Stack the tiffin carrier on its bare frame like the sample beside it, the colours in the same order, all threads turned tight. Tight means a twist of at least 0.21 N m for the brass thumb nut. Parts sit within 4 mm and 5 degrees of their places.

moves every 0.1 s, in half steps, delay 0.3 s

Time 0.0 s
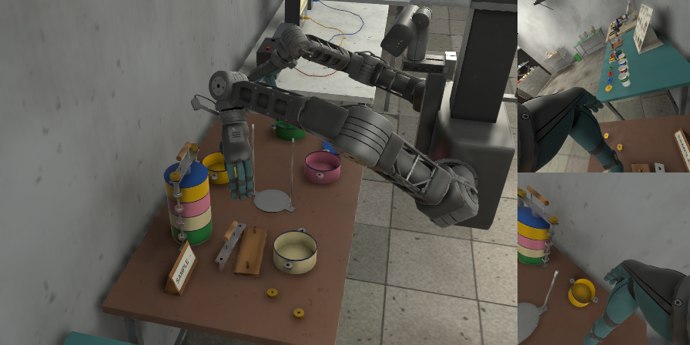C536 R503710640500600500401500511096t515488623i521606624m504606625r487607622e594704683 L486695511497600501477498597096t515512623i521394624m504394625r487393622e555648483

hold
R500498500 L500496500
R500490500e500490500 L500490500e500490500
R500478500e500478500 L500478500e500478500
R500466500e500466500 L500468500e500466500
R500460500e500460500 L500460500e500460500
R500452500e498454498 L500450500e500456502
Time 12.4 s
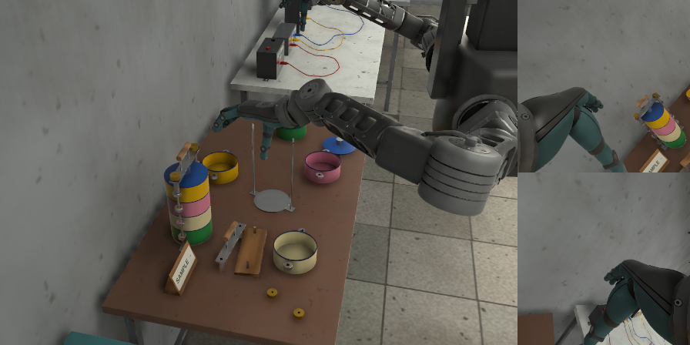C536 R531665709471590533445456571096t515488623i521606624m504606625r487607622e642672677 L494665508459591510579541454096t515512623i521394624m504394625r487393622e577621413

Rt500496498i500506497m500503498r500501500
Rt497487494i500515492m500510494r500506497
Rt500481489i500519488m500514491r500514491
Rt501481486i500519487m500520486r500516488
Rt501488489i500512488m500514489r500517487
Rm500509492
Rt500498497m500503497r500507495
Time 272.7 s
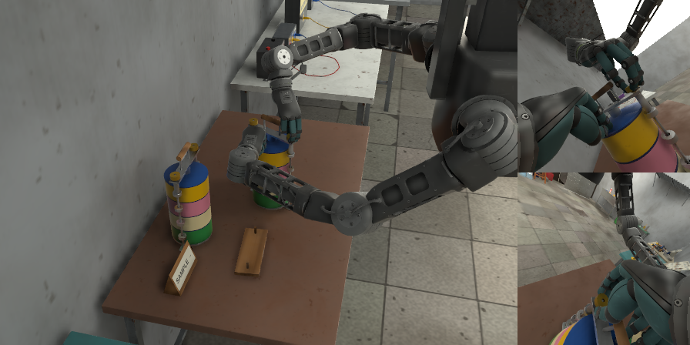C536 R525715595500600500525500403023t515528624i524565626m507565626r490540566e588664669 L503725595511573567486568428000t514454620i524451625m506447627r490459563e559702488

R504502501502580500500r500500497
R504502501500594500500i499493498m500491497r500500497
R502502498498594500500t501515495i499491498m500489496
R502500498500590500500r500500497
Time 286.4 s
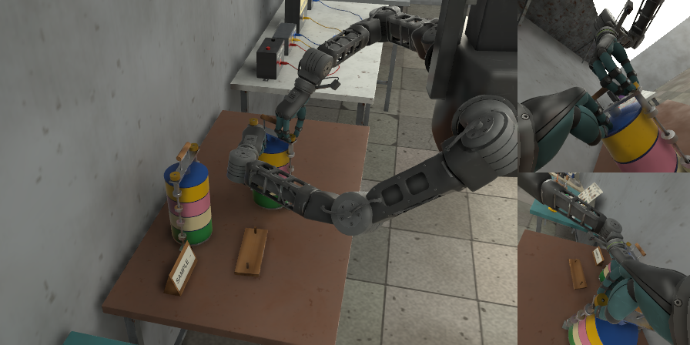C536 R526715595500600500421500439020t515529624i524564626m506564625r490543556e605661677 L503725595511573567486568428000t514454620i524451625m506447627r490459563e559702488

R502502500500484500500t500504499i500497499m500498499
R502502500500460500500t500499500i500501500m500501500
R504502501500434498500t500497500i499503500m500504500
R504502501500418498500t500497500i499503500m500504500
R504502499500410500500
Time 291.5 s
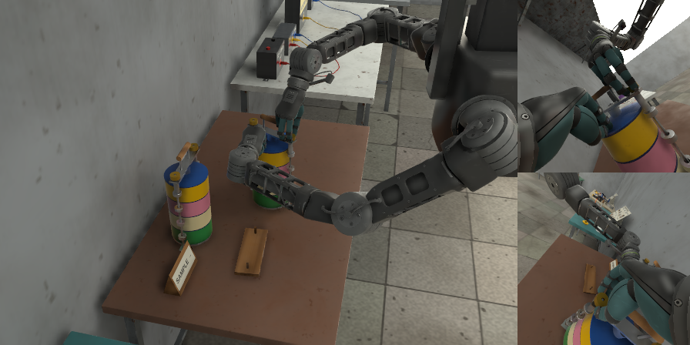C536 R525715596500600501462501408025t515527624i524568625m506567625r490542557e599663675 L503725595511573567486568428000t514454620i524451625m506447627r490459563e559702488

R503500496498450498500t500499500r500499505
R504502499500484498500m501500500r500499504
Rt500499500r500500503
Rr500500503
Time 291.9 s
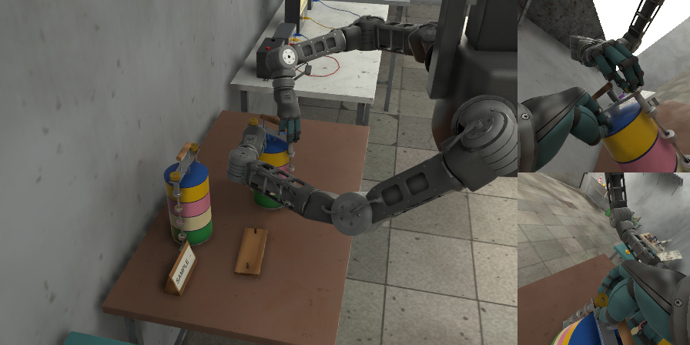C536 R525715595499600501524501403026t515527624i524568625m506568625r490541561e588668669 L503725595511573567486568428000t514454620i524451625m506447627r490459563e559702488

Rt500504500i500496500m500495500
hold
R502502498500502500500m500495500
Rt500499500i500501500m500499499
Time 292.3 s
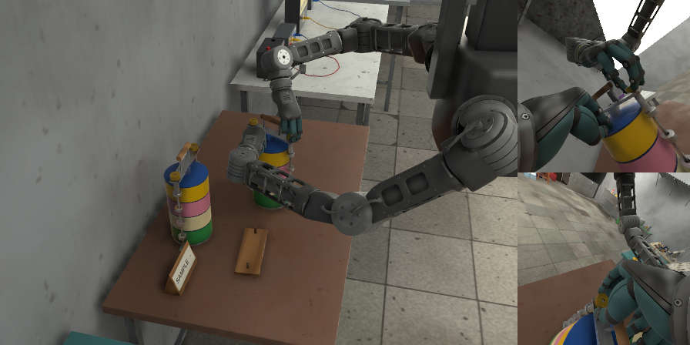C536 R526715596500600501526501404027t515526624i524568625m507568625r490540565e588668669 L503725595511573567486568428000t514454620i524451625m506447627r490459563e559702488

R502502500500502500500t500505499i500498500m500496499r500500499
R502502498500502500500t501512497i499495499m499493497r500500497
R502502498500518500500t501517495i499492497m499491496e514490511
R502502498500556500500r500500497
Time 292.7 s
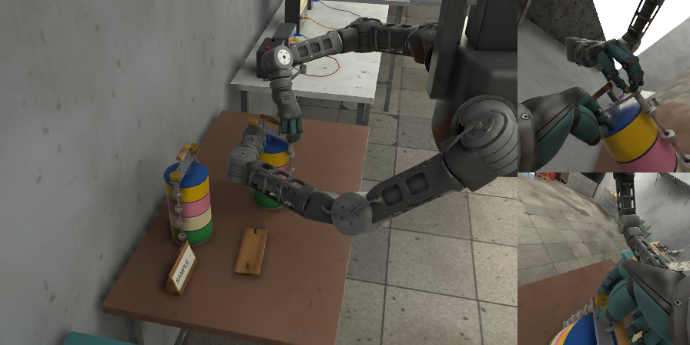C536 R526715595500600501526501403023t515528624i524565625m507566626r490540566e588668669 L503725595511573567486568428000t514454620i524451625m506447627r490459563e559702488

R502502500500588502500t501512497i499495499m500493498r500500497
R502502500498596502500t501510497
R502500500498592502500t501512497i499494499m500492498r500500497
R502502498500586500500t500513496i499493498m500491497
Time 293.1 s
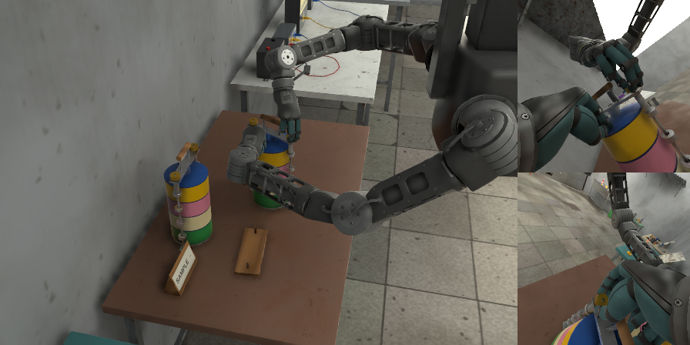C536 R526715595500600502499502400019t515530624i524564624m506565625r490540562e596665673 L503725595511573567486568428000t514454620i524451625m506446627r490459563e559702488

R502502498500582500500t500515495i499492497m499490496r500501497
R500502500498566502500i499492498
R500500500498536502500i499493498r500501498
R500500500500512500500m500491497r500501499
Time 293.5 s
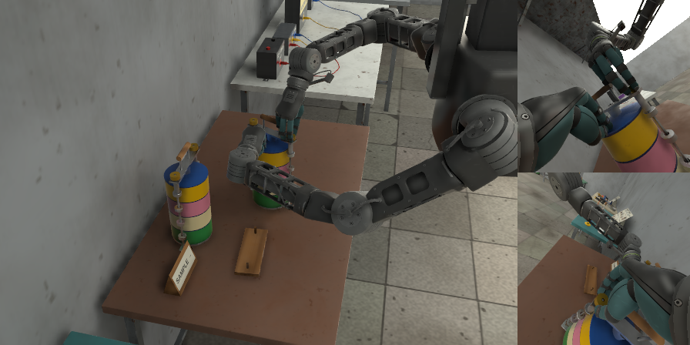C536 R526715595500600501438501422020t516530624i524564625m507565626r490540559e604662677 L503725595511573567486568428000t514454620i524451625m506446627r490459563e559702488

hold
Rr500501499
R500500500500498500500t500509498i499496499m500495498
R500500500500492500500t500501500i500499500m500499500r500499500
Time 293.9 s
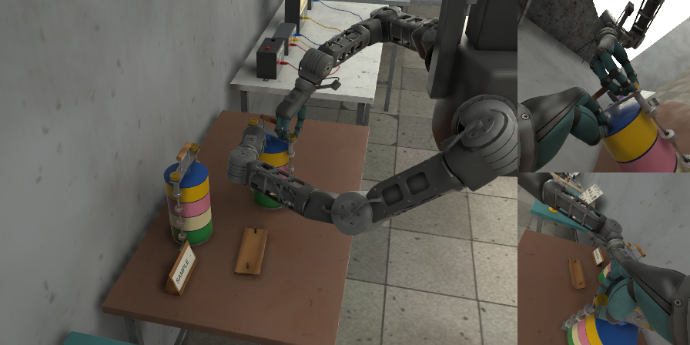C536 R526715595499600500421500438019t515530624i524563625m506564625r490542557e605662677 L503725595511573567486568428000t514454620i524451625m506446627r490459563e559702488

R502502500500476498500t500498500i500502500m500502500r500499501
R502502500500448498500t500498500i500503500m499503500
R502502500500426498500
R502500498500414500500m500501500
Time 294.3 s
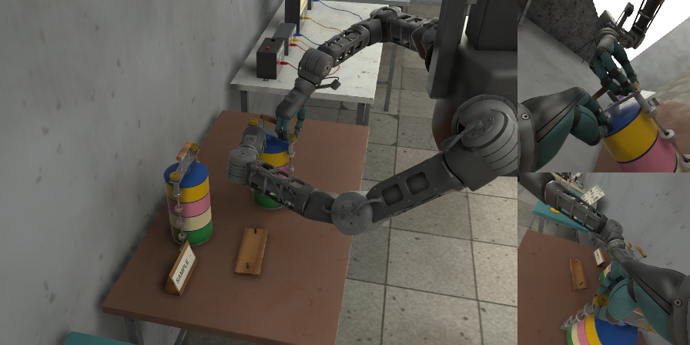C536 R526715595499600501426500432022t516528624i524565625m507565626r490542556e605662677 L503725595511573567486568428000t514454620i524451625m506446627r490459563e559702488

R502500498500408500500
R502502498500404500500
R502502498500402500500
R503500496500428500500
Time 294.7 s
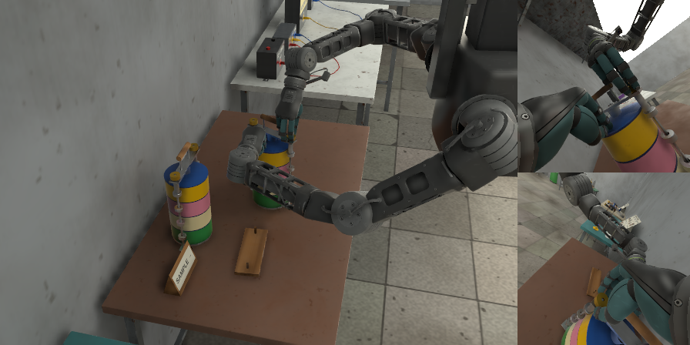C536 R525715596500600501477501403026t516527624i524567625m506568626r490542557e599664674 L503725595511573567486568428000t514454620i524451625m506446627r490459563e559702488

R503500496500466500500t499499500m500501500r500499504
Ri500501500r500499505
Rr500499505
Rt500502500i500498500m500497499r500500506
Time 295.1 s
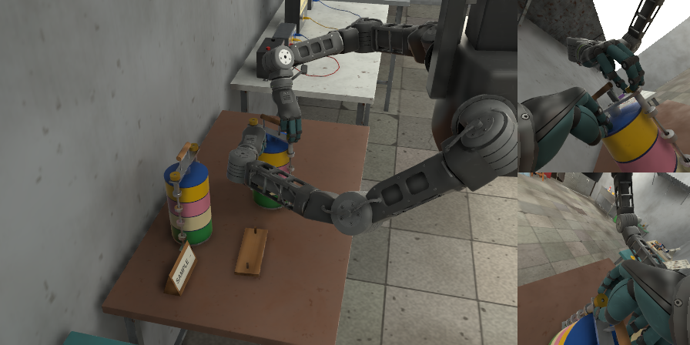C536 R525715595499600500526500404026t516527624i524567625m506568626r490541558e589668668 L503725595511573567486568428000t514454620i524451625m506446627r490459563e559702488

R502502500t500504500i500496500m500494499
R502502500500502498500i500496500m500495500
Rt500504500i499500500m500501500
R502502500500502500500t500504499i499498499m500498499
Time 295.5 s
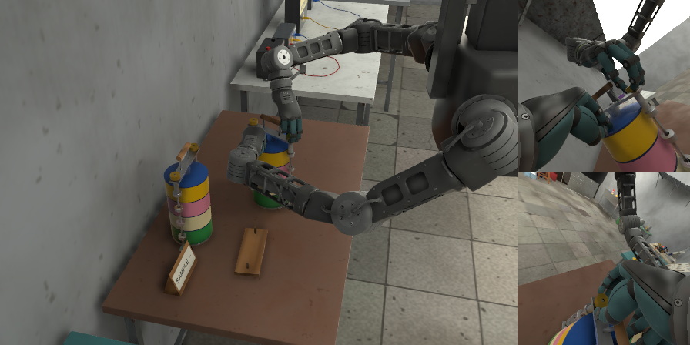C536 R525715595499600500527501404023t515528624i524566625m506566625r490540565e588668668 L503725595511573567486568428000t514454620i524451625m506446627r490459563e559702488

R504502501500502500500t501510497i499494498m500495497r500500497
R504502501500504500500t501515495i499490497m500491496
R502502500500532500500r500500497e523484518
R502500500500572500500m499491497r500500497
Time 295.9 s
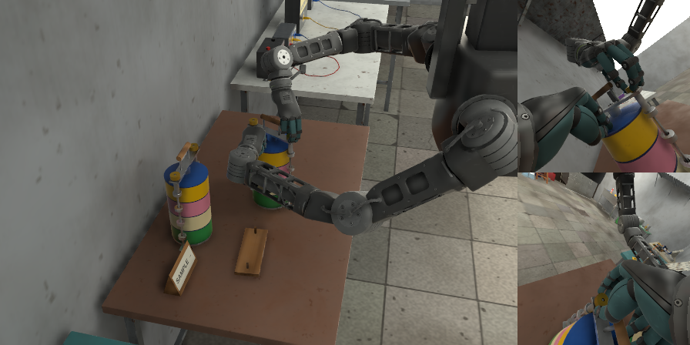C536 R525715596500600501526501403022t515530624i524566625m506566625r490541566e588668668 L503725595511573567486568428000t514454620i524451625m506446627r490459563e559702488

R504500501500594500500t502514496
R502500500500596500500r500500497
R502500500500590500500r500500497
R502500500500586502500
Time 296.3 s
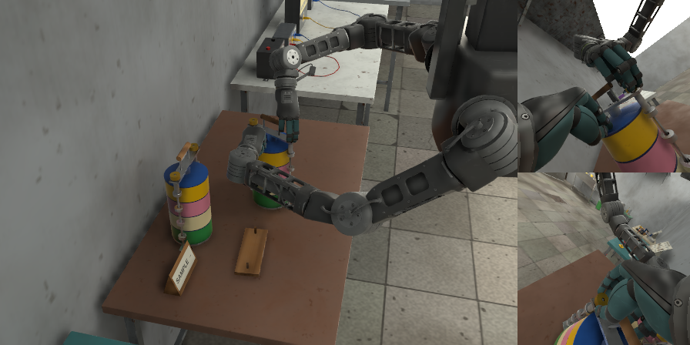C536 R526715596500600501483501401019t515531624i524565625m506565625r490541561e597665674 L503725595511573567486568428000t514453620i524451625m506446627r490459563e559702488

R502500500500580502500m500493498r500501497
R500500500498556502500
hold
Rr500501499
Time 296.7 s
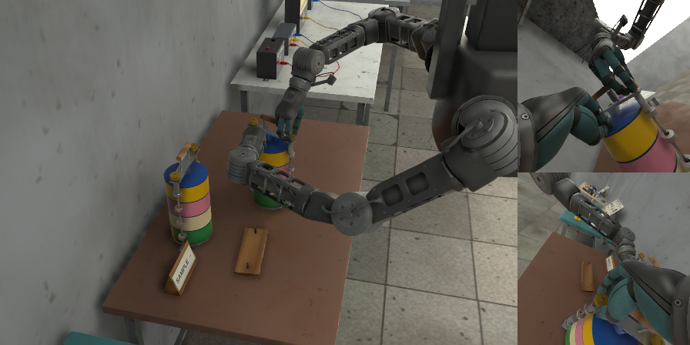C536 R526715596500600501429501430019t515531624i524565625m506564625r490541558e605662677 L503725595511573567486568428000t514453620i524451625m506446627r490459563e559702488

hold
Rt501512496i498492498m500495498
R502500500500496500500t500505498i499497499m500498499
R502500500500488500500t500499500i500501500m500501500r500499500
R502500500500464498500t500497500i500503500m500503500
R502500498500438498500t500498500
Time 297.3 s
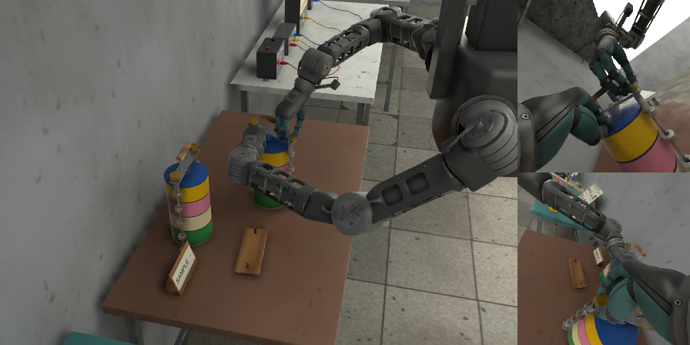C536 R525715596500600500422500438020t515530624i524565625m506564625r490542556e605662677 L503725595511573567486568428000t514454620i524451625m506446627r490459563e559702488

R502502498500420500500i500501500
R504502499500410500500
R504502499500404500500i500499500
R503500496500400500500
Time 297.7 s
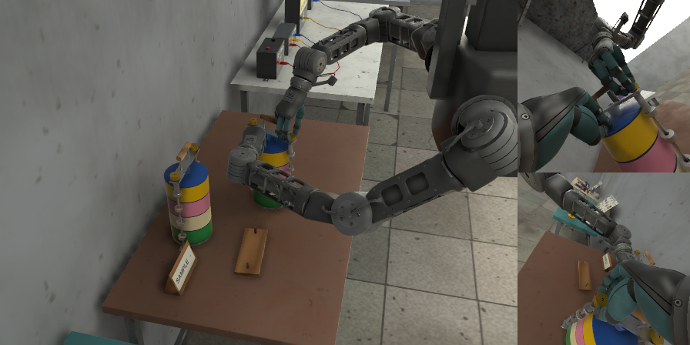C536 R525715596500600501446501416025t516527624i524568625m506567625r490542556e602663676 L503725595511573567486568428000t514454620i524451625m506446627r490459563e559702488

R503502496500410500500
R503500496500446500500
hold
R504502501t500499500r500500501
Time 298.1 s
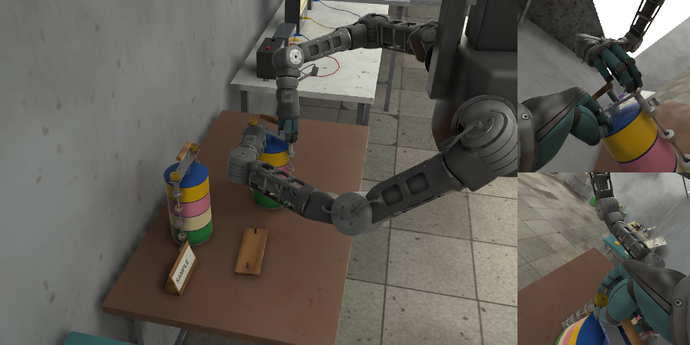C536 R525715596500600501503501400025t516527624i524568625m506567625r490542556e593667672 L503725595511573567486568428000t514454620i524451625m506446627r490459563e559702488

Rr500500502
hold
Ri500498500m501499500r500499506
Rt500503500i500496500m501501500r500499508
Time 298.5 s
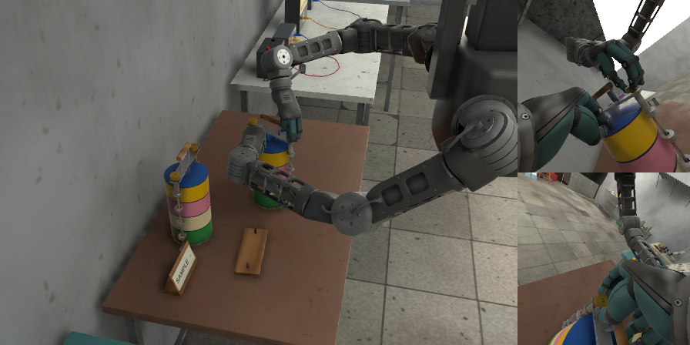C536 R525715596500600501527501404026t516527624i524567625m506567625r490542557e588668668 L503725595511573567486568428000t514454620i524451625m506446627r490459563e559702488

R504504499498502498500r500499507
Ri499500500
R502502500500502500500t499502500
R502500500500502500500t500502500i499498500m500498500
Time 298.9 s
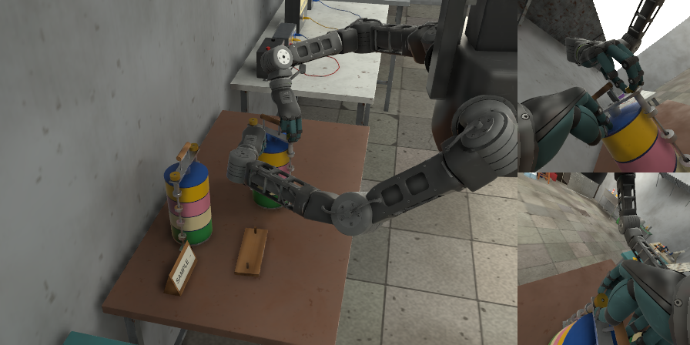C536 R525715596500600501527501404024t516528624i524565625m507567625r490540564e588668668 L503725595511573567486568428000t514454620i524451625m506446627r490459563e559702488

R502500498500504500500t500505499i500495499m500497499r500500497
R502502498500532500500
R502502498500572500500t500507498m499496499r500500497
R502502500500594500500t501509498i499495499r500500497
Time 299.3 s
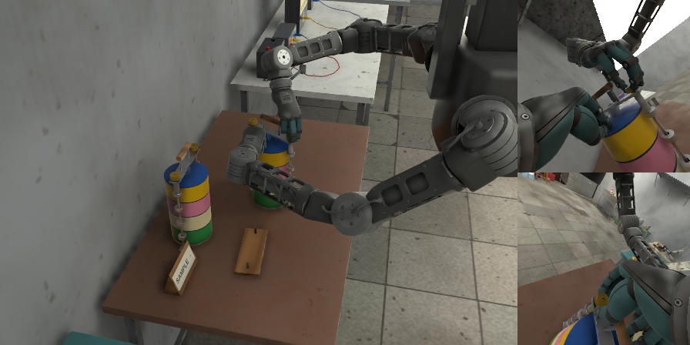C536 R526715596501600500525500403022t515529624i523566626m507568625r490540566e589668669 L503725595511573567486568428000t514454620i524451625m506446627r490459563e559702488

R502502500500596500500t501510497i499494498m499495498r500500497
R502500500500592500500t501511497i498493498m500494498r500500497
R502500500500586500500t501513496i498491497m500493497r500501497e537478519
R500500500500580502500t501512496m500493498
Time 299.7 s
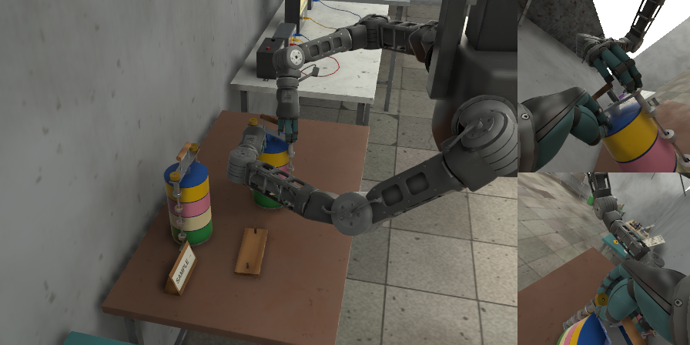C536 R526715596501600501474501403020t515531624i524565625m506567625r490540562e600665675 L503725595511573567486568428000t514454620i524451625m506446627r490459563e559702488

R500500500500552502500r500501497
R500500500500522502500m500494498r500501498
hold
hold
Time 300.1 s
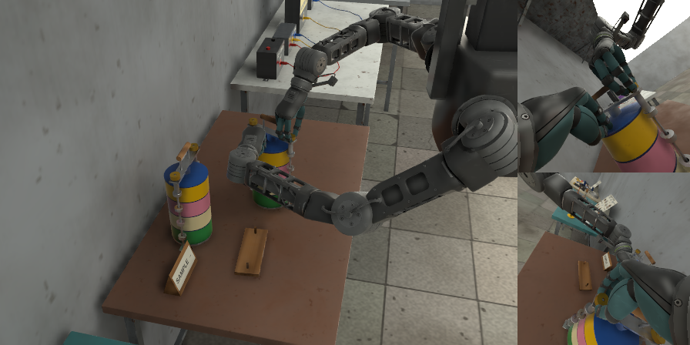C536 R526715596500600500425500434019t516531623i524564625m506566625r490541558e605662677 L503725595511573567486568428000t514453620i524451625m506446627r490459563e559702488

R500500502500494500500t500511497i499494499m500496499r500501499
R500500502500484500500t500504499i500498499m500498499
R500500502500458498500t500499500i500501500m500501500r500499500
R500502500502434498500t499498500i500502500m500502500r500499501
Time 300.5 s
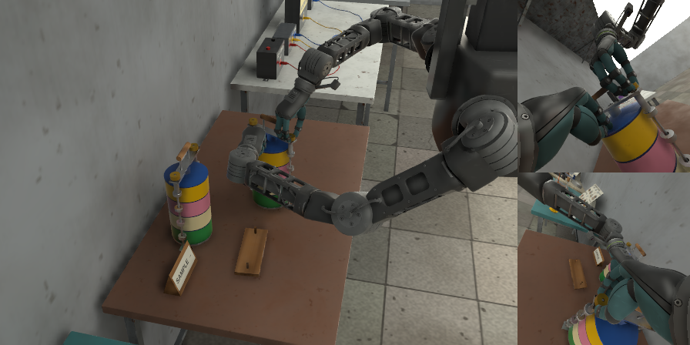C536 R526715596500600500422500438020t516530623i524564625m506566625r490542557e606662677 L503725595511573567486568428000t514453620i524451625m506446627r490459563e559702488

R500500500500416500500
R502500498500408500500
R503500496498402500500m500499500
R505502497498398500500i499498499m500499500
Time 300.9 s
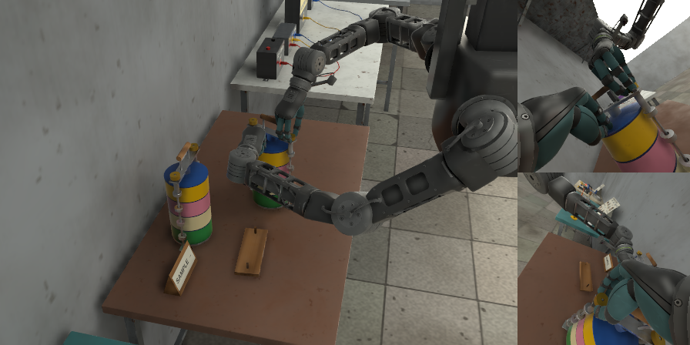C536 R525715596501600501442501419023t517528624i524566625m506567625r490542556e604663677 L503725595511573567486568428000t514454620i524451625m506446627r490459563e559702488

R504502499498416500500
R504502499500456500500i500499500
hold
hold
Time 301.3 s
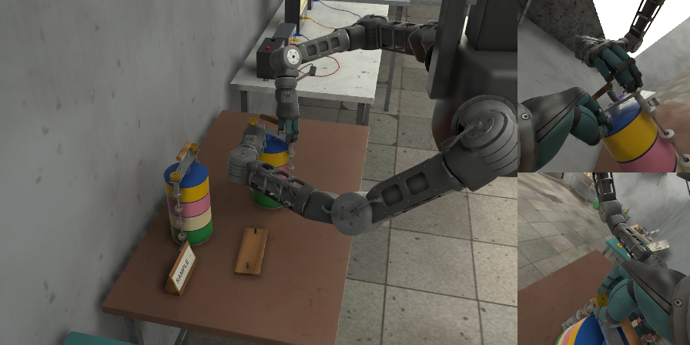C536 R525715596500600500516500401024t516528624i524566625m506567625r490542557e590668669 L503725595511573567486568428000t514454620i524451625m506446627r490459563e559702488

R502502498
Rt499503500i500496500m500496500r500498509
Rt499498500
R502502498502502500500i499500500m500501500
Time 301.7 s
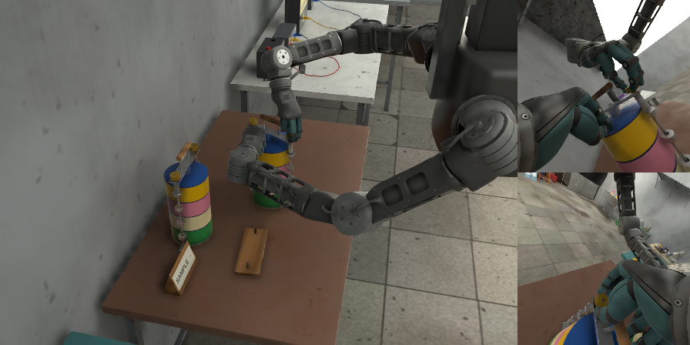C536 R525715596500600500527500404024t516528624i524566625m506567625r490542557e588669668 L503725595511573567486568428000t514454620i524451625m506446627r490459563e559702488

Rt500507499i499497499m500498499r500501501
R502502500t501516496i498493497m500494497r500501498
R502502500500502500500t502519495i499491497m500492497r500500497
R502502498500522500500t502516495i499490497r500500497
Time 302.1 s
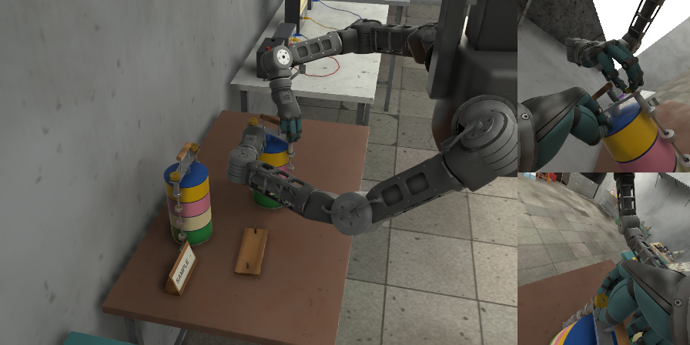C536 R525715596500600501526501403023t515527624i524565625m506566625r490540565e588669668 L503725595511573567486568428000t514454620i524451625m506446627r490459563e559702488

R502502498500560500500t502517495i499489497m499491497r500500497
R502502500500588500500r500500497
R502502500500598500500t502518494i498489497r500500497
R502500500500596502500t502519494i497488497m500491497r500501497
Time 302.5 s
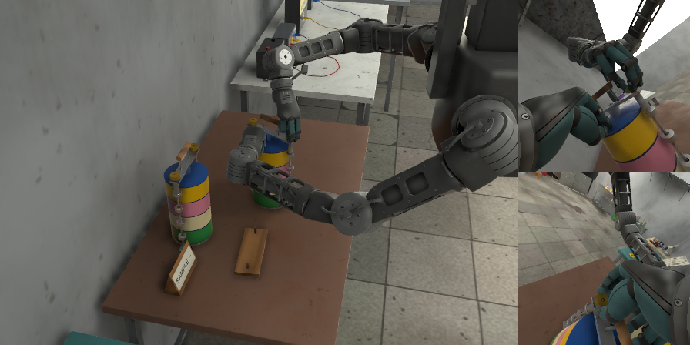C536 R525715596500600501507501400020t515530623i524564625m506565624r490540562e592668671 L503725595511573567486568428000t514454620i524451625m506446627r490459563e559702488

R502500500500590502500r500501497
R502502498500584502500i498488496
R500500500498560502500
R500500500t502515496i498490497m500494498r500501499
